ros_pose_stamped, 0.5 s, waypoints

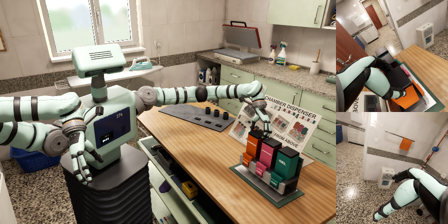R 348 -263 339, 43 20 -88, 59 -80 11, 81, tips 13 -10 103, 18 89 104, 3 90 105. L 555 427 201, -11 -31 -94, -92 38 -2, 51, tips 15 -9 104, 18 -72 105, 4 -73 105. Base. Camera 853 -536 760, -59 69 -43, 77 64 -3
right_pose: {position: {x: 0.3478, y: -0.2629, z: 0.3385}, orientation: {x: -0.918, y: -0.313, z: -0.243, w: 0.024}}
right_gripper: {position: 0.0806}
right_thumb: {thumb_x: 0.0126, thumb_y: -0.0103, thumb_z: 0.1033}
right_index: {index_x: 0.0178, index_y: 0.0890, index_z: 0.1043}
right_middle: {middle_x: 0.0034, middle_y: 0.0896, middle_z: 0.1053}
left_pose: {position: {x: 0.5550, y: 0.4271, z: 0.2007}, orientation: {x: 0.547, y: -0.820, z: 0.100, w: 0.133}}
left_gripper: {position: 0.0513}
left_thumb: {thumb_x: 0.0148, thumb_y: -0.0087, thumb_z: 0.1043}
left_index: {index_x: 0.0177, index_y: -0.0725, index_z: 0.1052}
left_middle: {middle_x: 0.0039, middle_y: -0.0728, middle_z: 0.1053}
base: {forward: 0.0000, left: 0.0000, turn_left: 0.000}

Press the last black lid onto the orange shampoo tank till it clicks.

right_pose: {position: {x: 0.3505, y: -0.2602, z: 0.3389}, orientation: {x: -0.918, y: -0.313, z: -0.242, w: 0.024}}
left_pose: {position: {x: 0.5556, y: 0.4289, z: 0.2083}, orientation: {x: 0.548, y: -0.820, z: 0.096, w: 0.136}}
left_gripper: {position: 0.0363}
left_thumb: {thumb_x: 0.0173, thumb_y: -0.0504, thumb_z: 0.0903}
left_index: {index_x: 0.0174, index_y: -0.0430, index_z: 0.0994}
left_middle: {middle_x: 0.0041, middle_y: -0.0562, middle_z: 0.1028}
base: {forward: 0.0001, left: -0.0001, turn_left: 0.000}
